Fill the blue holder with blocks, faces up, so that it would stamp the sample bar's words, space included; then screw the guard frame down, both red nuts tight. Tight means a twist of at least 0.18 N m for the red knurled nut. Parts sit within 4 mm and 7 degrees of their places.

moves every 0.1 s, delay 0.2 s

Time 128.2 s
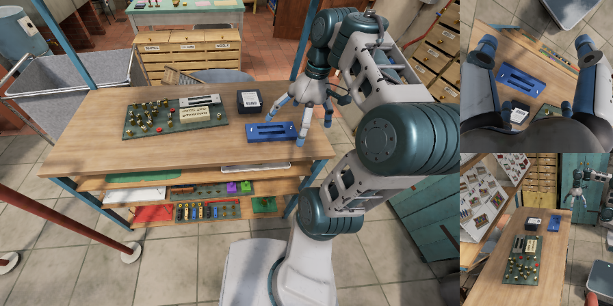C553 R553604363500600500401500515161t500407658i593500658m500593658r407500658e558548292

hold
R507500499500501500500
R517500496500503500500
R532500493500506500500e514500493
R545500490500509500500e519500491
R554500486500513500500
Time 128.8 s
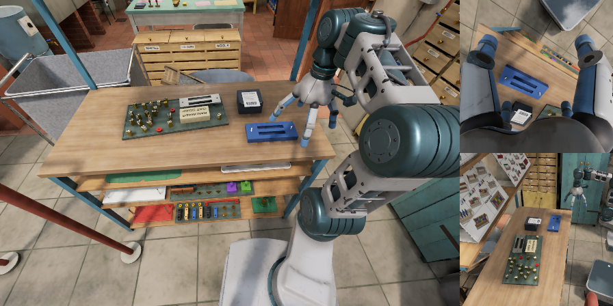C553 R558604362500600500402500518161t500407658i593500658m500593658r407500658e559548291

R557500483500516500500
R557499480500518500500
R557498477500519500500
R555497473500519500500
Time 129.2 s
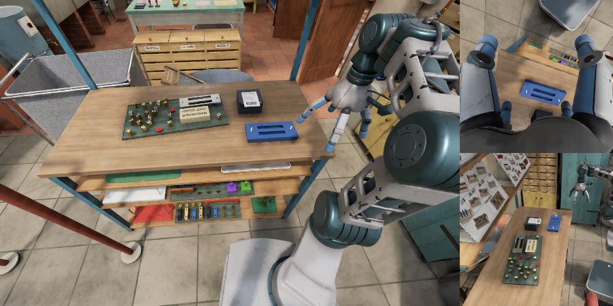C553 R581605356500600500407500538161t500407658i593500658m500593658r407500658e566548287

R553497469500520500500
R551497466500520500500
R549497463500519500500e512500485
R545496461499518500500e512500484
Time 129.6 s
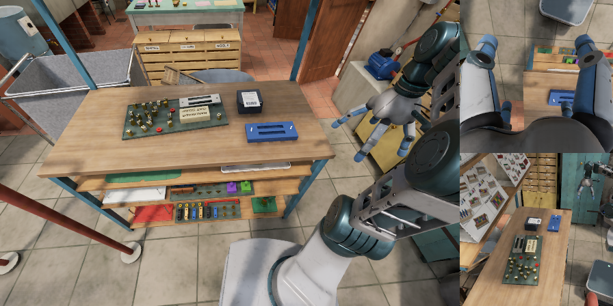C553 R604605344500600500422500563161t500407658i593500658m500593658r407500658e571548281

R542496459499516500500e509500485
R535497463500513500500e507500487
R529497467500510500500e507500489
R522497474500506500500e506500492
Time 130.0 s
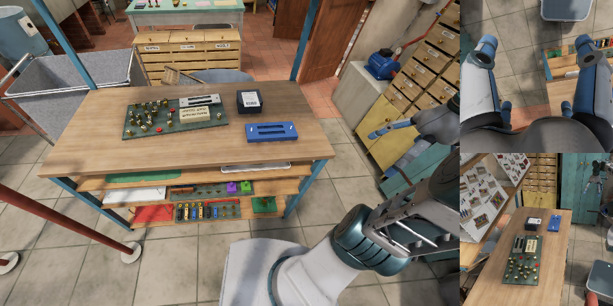C553 R623605327500600500441500580161t500407658i593500658m500593658r407500658e575548275

R515497482500504500500
R509497490
hold
hold
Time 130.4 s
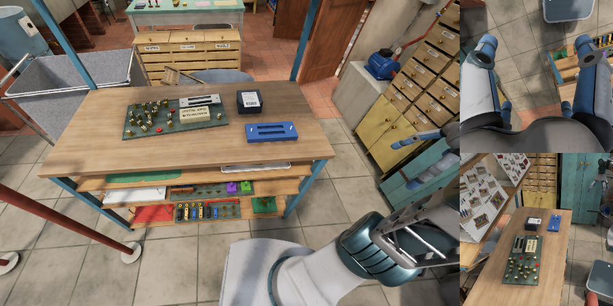C553 R632605317500600500448500585161t500407658i593500658m500593658r407500658e578548271

hold
hold
hold
hold
B500500503
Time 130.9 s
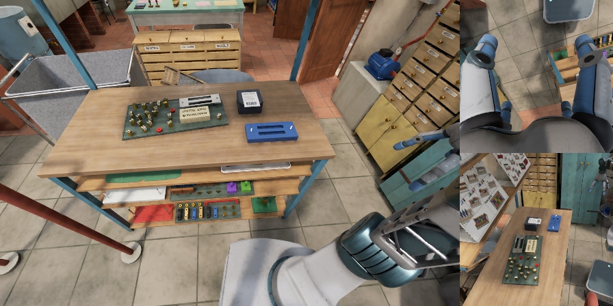C553 R632604317500600500448500585161t500407658i593500658m500593658r407500658e578548271

B501500509
B501500515
B501500521
R499500500 B502500526
B502500531
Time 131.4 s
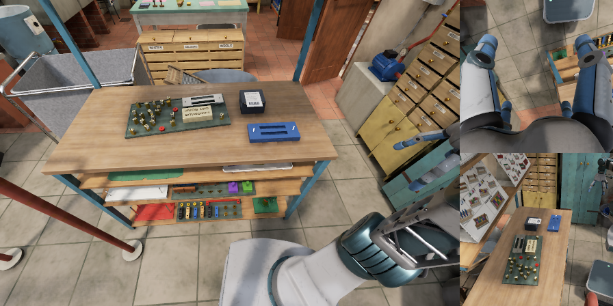C553 R632604317500600500448500585161t500407658i593500658m500593658r407500658e578548271

B502500536
B503500541
B503500546
R500500501 B504500550
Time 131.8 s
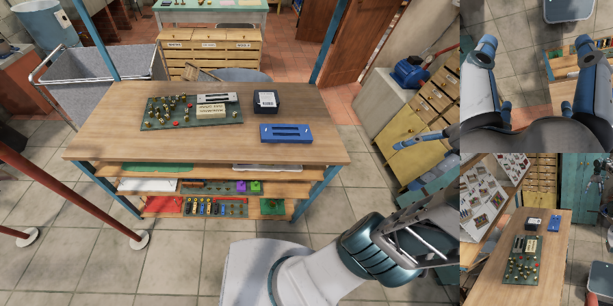C553 R632604317500600500448500585161t500407658i593500658m500593658r407500658e578548271

B504500554
B504500559
B504500563
B505500566
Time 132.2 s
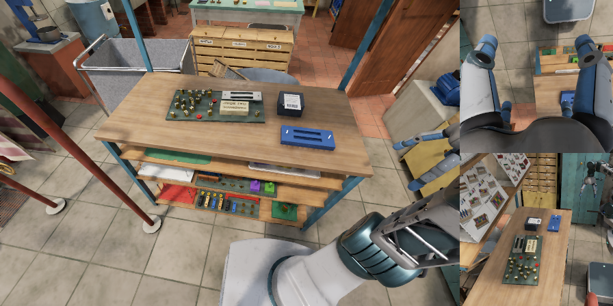C553 R632604317500600500448500585161t500407658i593500658m500593658r407500658e578548271

B505500569
B505500573
R499499500 B505500576
B505500578
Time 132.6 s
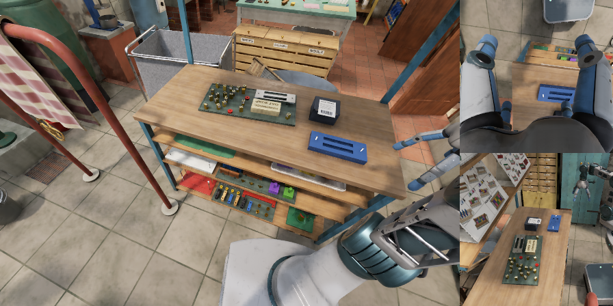C553 R632604317500600500448500585161t500407658i593500658m500593658r407500658e578548271

B505500580
R500500500 B506500581
B506500583
B506500584
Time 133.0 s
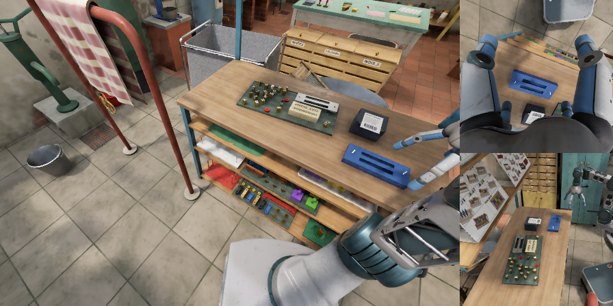C553 R632604317500600500448500585161t500407658i593500658m500593658r407500658e578548271

B506501584
B506501584
B506501584
B506501583
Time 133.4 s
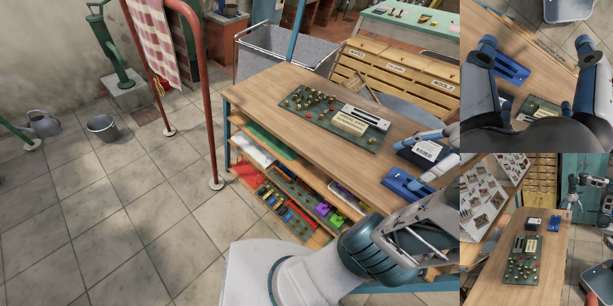C553 R632604317500600500448500585161t500407658i593500658m500593658r407500658e578548271

B506501582
B505501580
B505501578
B505501576
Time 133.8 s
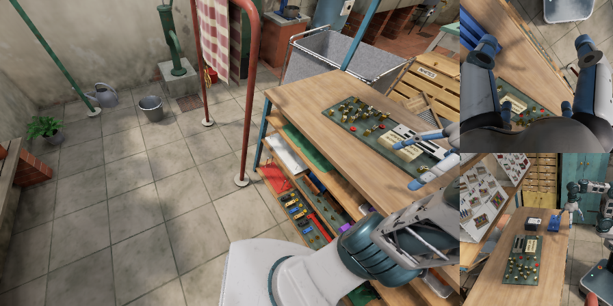C553 R632604317500600500448500585161t500407658i593500658m500593658r407500658e578548271

B505500573
B505500570
B505500567
B505500564
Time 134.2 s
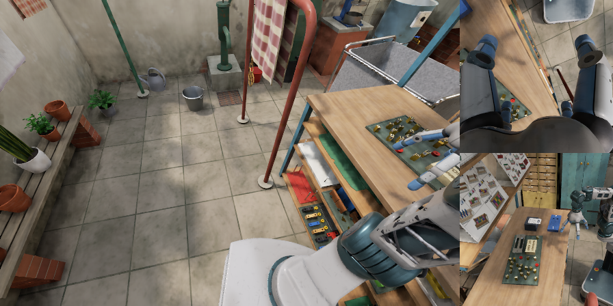C553 R632604317500600500448500585161t500407658i593500658m500593658r407500658e578548271

B504500560
B503500555
B503500551
B504500546
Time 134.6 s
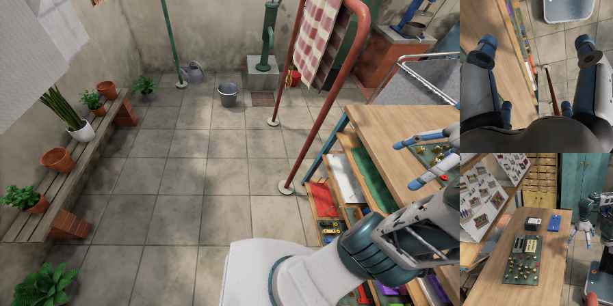C553 R632604317500600500448500585161t500407658i593500658m500593658r407500658e578548271

B503500542
B502500537
B502500531
R501500499 B502500526
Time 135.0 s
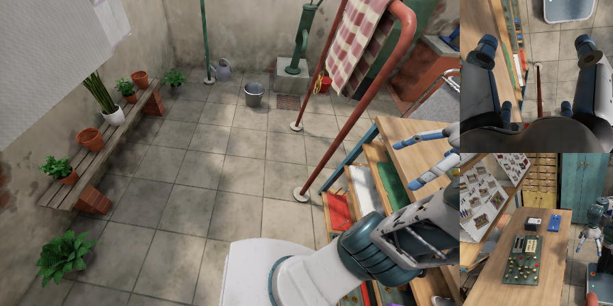C553 R632604317500600500448500585161t500407658i593500658m500593658r407500658e578548271

B502500521
B501500515
B501500509
B501500504
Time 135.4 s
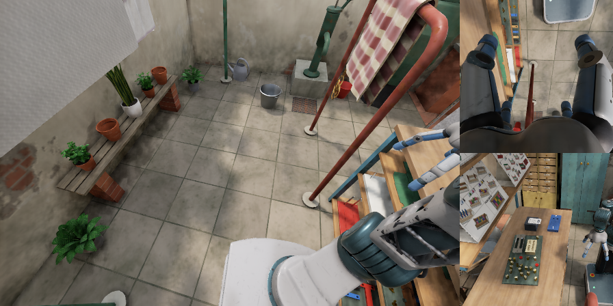C553 R632604317500600500448500585161t500407658i593500658m500593658r407500658e578548271

B506500501
B519500500
B534500500
B545500500
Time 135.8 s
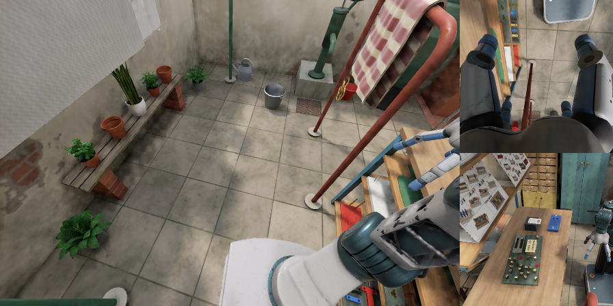C552 R632604317500600500448500585161t500407658i593500658m500593658r407500658e578548271

B551500500
B553500500
B551500500
B543500500
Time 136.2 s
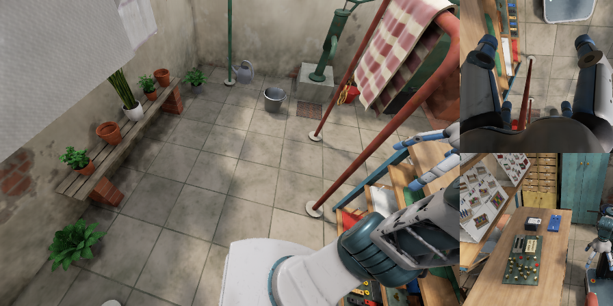C553 R632604317500600500448500585161t500407658i593500658m500593658r407500658e578548271

B531500500
B516500500
B505500498
B501500493
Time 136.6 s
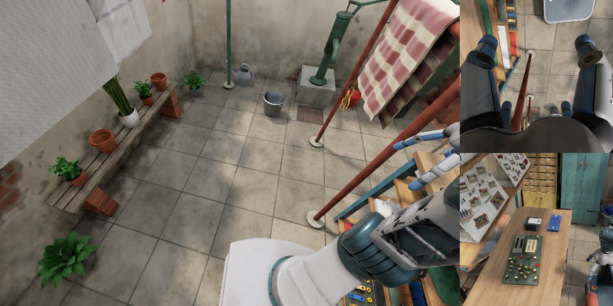C553 R632604317500600500448500585161t500407658i593500658m500593658r407500658e578548270

B503500486
B505500480
R501501500 B507500474
B508500468
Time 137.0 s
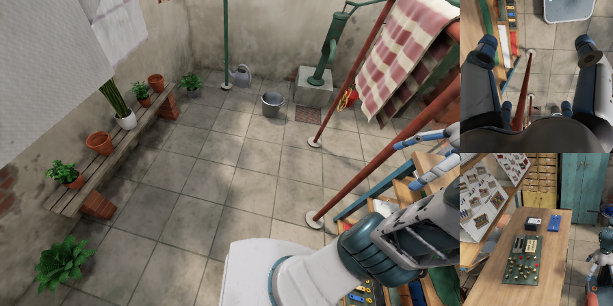C553 R632604317500600500448500585161t500407658i593500658m500593658r407500658e578548271

B510500463
B512500458
R500500500 B513499452
B514499447
